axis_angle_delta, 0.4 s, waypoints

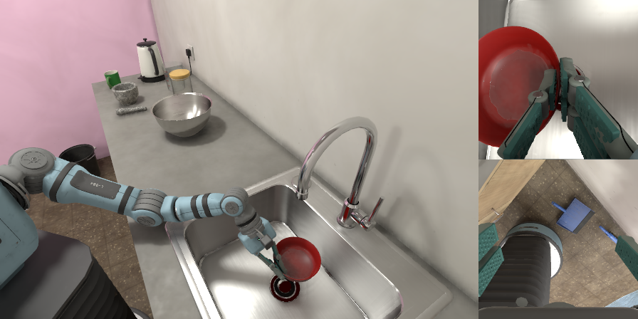R 553 -212 154, 0 0 -100, 0 -100 0, 120. L 655 267 106, 57 -22 -79, -63 -74 -24, 3. Camera 681 -113 780, -24 75 -61, 96 28 -4

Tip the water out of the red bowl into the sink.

right position: 0.0 0.0 0.0; rotation: 0.06 -1.00 0.07 0.1
left position: -2.5 -4.2 5.9; rotation: -0.01 0.03 -1.00 7.4; gripper: 0.0
